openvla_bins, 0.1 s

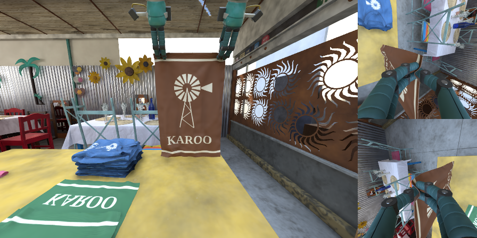R 164 -244 452, -2 63 78, 0 78 -63, 0, tips 0 -4 146, 12 5 147, -12 4 146. L -66 -247 452, 0 63 78, 1 -78 63, 0, tips 0 3 145, 12 -5 147, -12 -5 148. Base. Head 0 10. Camera 1099, 0 -98 -17

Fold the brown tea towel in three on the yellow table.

128 128 131 128 128 128 0 128 128 128 128 128 128 128 128 128 128 128 131 128 128 128 0 128 128 128 128 128 128 128 128 128 128 128 128 128 128
